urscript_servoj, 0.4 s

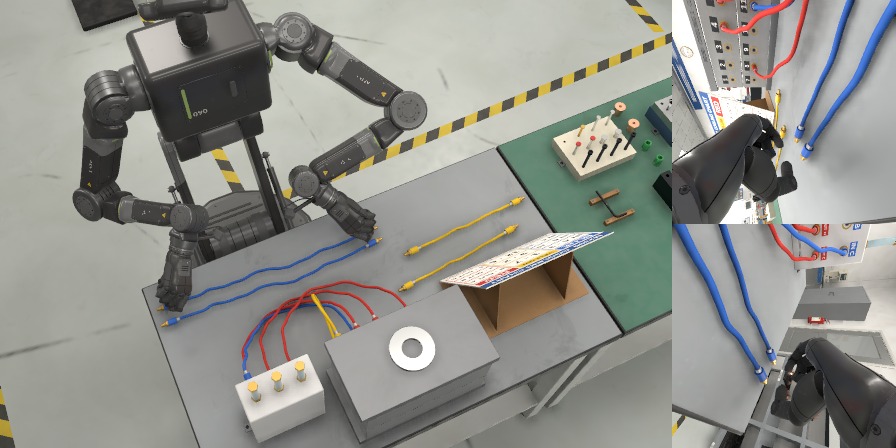R joints 4 25 -34 124 -33 -101 12, 364 -283 47, -1 -71 -71, 100 -2 0, 13, tips 17 27 107, 17 67 108, 6 43 74, -10 40 66, -21 39 60. L joints 62 42 -100 121 12 -114 68, 376 267 48, -3 71 -71, -100 -5 0, 12, tips 17 -28 106, 17 -66 108, 6 -43 74, -10 -41 66, -21 -39 60. Torso joints 341. Base. Camera 1213 -183 1745, -45 19 -87, 41 91 -1
servoj([0.0771, 0.4298, -0.5851, 2.1709, -0.5752, -1.7586, 0.2146]) # right
rq_move(222) # right
set_thumb([0.017, 0.027, 0.107]) # right
set_index([0.017, 0.067, 0.108]) # right
set_middle([0.006, 0.043, 0.074]) # right
set_ring([-0.010, 0.040, 0.066]) # right
set_little([-0.021, 0.039, 0.060]) # right
servoj([1.0774, 0.7244, -1.7519, 2.1122, 0.2175, -1.9937, 1.1823]) # left
rq_move(223) # left
set_thumb([0.017, -0.028, 0.106]) # left
set_index([0.017, -0.066, 0.108]) # left
set_middle([0.006, -0.043, 0.074]) # left
set_ring([-0.010, -0.041, 0.066]) # left
set_little([-0.021, -0.039, 0.060]) # left
set_torso([0.341])
set_base([0.000, 0.000, 0.0000])

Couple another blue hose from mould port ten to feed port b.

servoj([0.0835, 0.4259, -0.5852, 2.1614, -0.5740, -1.7551, 0.2138]) # right
rq_move(221) # right
set_thumb([0.017, 0.028, 0.106]) # right
set_index([0.017, 0.066, 0.107]) # right
servoj([1.0752, 0.7246, -1.7525, 2.1027, 0.2145, -1.9844, 1.1808]) # left
set_index([0.017, -0.066, 0.107]) # left
set_middle([0.006, -0.044, 0.074]) # left
set_base([0.000, 0.000, 0.0001])
